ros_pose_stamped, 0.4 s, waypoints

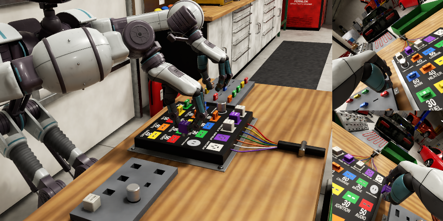R 838 -154 112, 2 0 -100, 99 11 2, 23, tips 21 37 153, 34 80 155, 9 80 154. L 755 194 97, 5 1 -100, -99 -12 -6, 14, tips 22 -41 153, 33 -76 155, 9 -76 155. Base. Camera 1289 -915 525, -51 76 -39, 84 54 -4
right_pose: {position: {x: 0.8377, y: -0.1540, z: 0.1122}, orientation: {x: 0.667, y: 0.745, z: 0.005, w: 0.006}}
right_gripper: {position: 0.0228}
right_thumb: {thumb_x: 0.0215, thumb_y: 0.0366, thumb_z: 0.1531}
right_index: {index_x: 0.0339, index_y: 0.0799, index_z: 0.1546}
right_middle: {middle_x: 0.0094, middle_y: 0.0797, middle_z: 0.1543}
left_pose: {position: {x: 0.7553, y: 0.1936, z: 0.0965}, orientation: {x: -0.748, y: 0.664, z: -0.017, w: 0.022}}
left_gripper: {position: 0.0144}
left_thumb: {thumb_x: 0.0217, thumb_y: -0.0409, thumb_z: 0.1535}
left_index: {index_x: 0.0334, index_y: -0.0755, index_z: 0.1545}
left_middle: {middle_x: 0.0091, middle_y: -0.0759, middle_z: 0.1547}
base: {forward: 0.0000, left: 0.0000, turn_left: 0.000}

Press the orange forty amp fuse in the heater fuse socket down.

right_pose: {position: {x: 0.8888, y: -0.0731, z: 0.1056}, orientation: {x: 0.667, y: 0.745, z: 0.008, w: 0.008}}
right_gripper: {position: 0.0080}
right_thumb: {thumb_x: 0.0245, thumb_y: 0.0536, thumb_z: 0.1491}
right_index: {index_x: 0.0329, index_y: 0.0731, index_z: 0.1529}
right_middle: {middle_x: 0.0084, middle_y: 0.0727, middle_z: 0.1523}
left_pose: {position: {x: 0.7360, y: 0.2947, z: 0.0963}, orientation: {x: -0.746, y: 0.666, z: -0.016, w: 0.021}}
left_thumb: {thumb_x: 0.0218, thumb_y: -0.0406, thumb_z: 0.1536}
left_index: {index_x: 0.0332, index_y: -0.0758, index_z: 0.1542}
left_middle: {middle_x: 0.0092, middle_y: -0.0761, middle_z: 0.1548}
base: {forward: 0.0000, left: 0.0001, turn_left: 0.000}
